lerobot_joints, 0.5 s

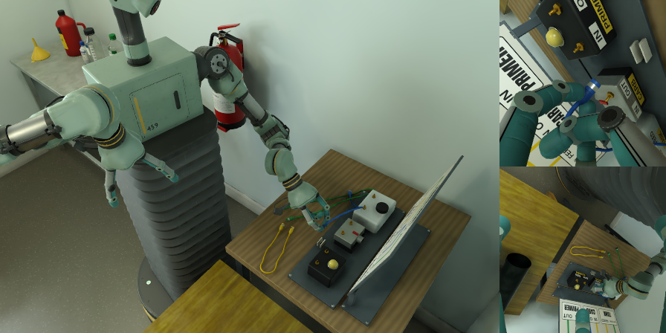R joints 124 51 -92 118 -83 112 112, 338 -186 1277, -15 22 -96, -20 95 25, 142, tips 0 -82 147, 71 41 147, -71 41 147. L joints 18 28 -29 119 35 -102 75, 542 242 930, 71 11 -69, -69 -9 -72, 17, tips 0 -29 102, 10 -1 144, -11 -1 145. Torso joints 470. Base. Camera 1003 -361 1890, -58 43 -69, 63 78 -4
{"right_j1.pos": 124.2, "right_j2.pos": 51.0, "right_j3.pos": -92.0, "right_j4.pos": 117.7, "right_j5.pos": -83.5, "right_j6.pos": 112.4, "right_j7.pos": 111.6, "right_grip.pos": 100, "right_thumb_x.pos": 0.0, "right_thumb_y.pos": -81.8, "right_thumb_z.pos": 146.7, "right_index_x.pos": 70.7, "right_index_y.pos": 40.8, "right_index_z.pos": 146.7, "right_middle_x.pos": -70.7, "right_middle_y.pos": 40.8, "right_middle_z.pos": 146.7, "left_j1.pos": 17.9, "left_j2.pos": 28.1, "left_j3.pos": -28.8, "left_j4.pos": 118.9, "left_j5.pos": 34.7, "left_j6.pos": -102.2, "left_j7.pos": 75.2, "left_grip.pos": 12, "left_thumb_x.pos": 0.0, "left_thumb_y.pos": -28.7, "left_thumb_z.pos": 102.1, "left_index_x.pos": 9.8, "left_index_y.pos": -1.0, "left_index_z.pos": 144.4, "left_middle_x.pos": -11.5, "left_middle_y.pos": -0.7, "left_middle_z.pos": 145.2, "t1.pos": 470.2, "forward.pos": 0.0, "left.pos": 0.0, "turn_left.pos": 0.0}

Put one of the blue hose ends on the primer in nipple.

{"right_j1.pos": 124.2, "right_j2.pos": 51.0, "right_j3.pos": -92.0, "right_j4.pos": 117.7, "right_j5.pos": -83.5, "right_j6.pos": 112.4, "right_j7.pos": 111.6, "right_grip.pos": 100, "right_thumb_x.pos": 0.0, "right_thumb_y.pos": -81.8, "right_thumb_z.pos": 146.7, "right_index_x.pos": 70.7, "right_index_y.pos": 40.8, "right_index_z.pos": 146.8, "right_middle_x.pos": -70.7, "right_middle_y.pos": 40.8, "right_middle_z.pos": 146.8, "left_j1.pos": 19.8, "left_j2.pos": 25.1, "left_j3.pos": -36.4, "left_j4.pos": 109.4, "left_j5.pos": 14.0, "left_j6.pos": -84.0, "left_j7.pos": 73.5, "left_grip.pos": 2, "left_thumb_x.pos": 0.0, "left_thumb_y.pos": -28.7, "left_thumb_z.pos": 102.1, "left_index_x.pos": -4.9, "left_index_y.pos": 0.2, "left_index_z.pos": 137.2, "left_middle_x.pos": 4.8, "left_middle_y.pos": 0.2, "left_middle_z.pos": 137.1, "t1.pos": 470.3, "forward.pos": -0.1, "left.pos": -0.2, "turn_left.pos": 0.0}
